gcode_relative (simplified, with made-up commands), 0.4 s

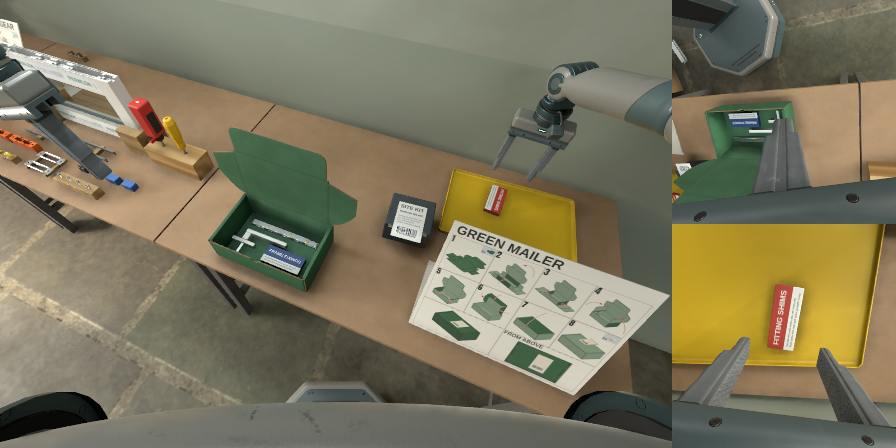R 720 -489 119, 0 -1 -100, 48 88 -1, 80. L 511 421 338, -12 -29 -95, 38 87 -31, 0. Base. Head 0 56. Camera 127 1 741, 56 0 -83, 0 -100 0

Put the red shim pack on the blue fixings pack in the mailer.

T1 G91 G1 X-13.6 Y5.3 Z-60.3 A0.0 B0.0 C0.0 S67.9
